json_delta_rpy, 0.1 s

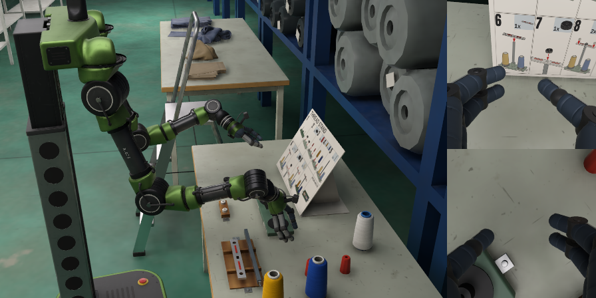R 629 -406 799, 35 -31 -88, -64 -77 1, 60, tips 0 -39 145, 12 38 147, -12 38 147. L 695 114 889, 80 -18 -57, -21 -98 0, 36, tips 0 27 146, 12 -26 146, -12 -26 147. Base. Camera 38 -1706 1802, 24 87 -44, 96 -28 -2

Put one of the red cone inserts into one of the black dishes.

{"right": {"position": {"x": -6.2, "y": -20.5, "z": 0.2}, "rotation": {"roll": -2.4, "pitch": -3.2, "yaw": -0.1}}}
